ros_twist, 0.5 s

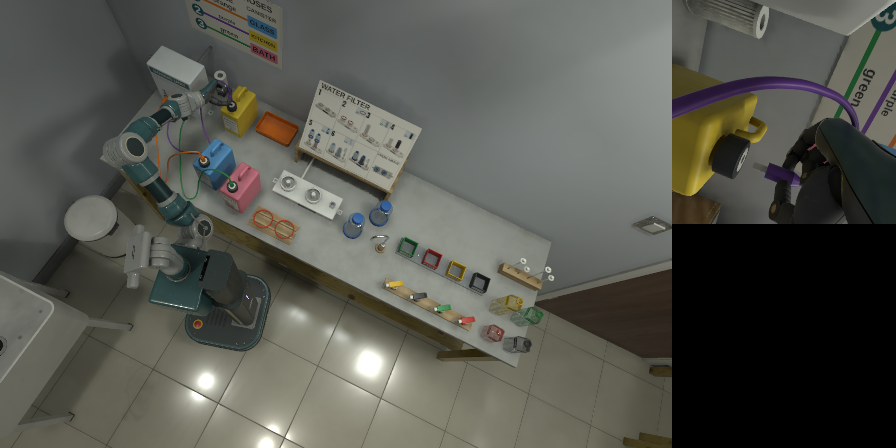R 74 -728 1035, -91 -20 -36, 21 -98 3, 2, tips 17 35 106, 18 59 107, 7 45 63, -11 43 56, -22 42 51. Base. Camera -352 213 2400, -5 -35 -94, -98 -18 12

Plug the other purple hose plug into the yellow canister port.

twist: {linear: {x: 0.001, y: 0.000, z: -0.010}, angular: {x: 0.02, y: -0.04, z: 0.00}}
gripper: {position: 0.000}
thumb: {thumb_x: 0.000, thumb_y: 0.000, thumb_z: 0.000}
index: {index_x: 0.000, index_y: 0.000, index_z: 0.000}
middle: {middle_x: 0.000, middle_y: 0.000, middle_z: 0.000}
ring: {ring_x: 0.000, ring_y: 0.000, ring_z: 0.000}
little: {little_x: 0.000, little_y: 0.000, little_z: 0.000}
cmd_vel: {linear: {x: 0.000, y: 0.000}, angular: {z: 0.000}}
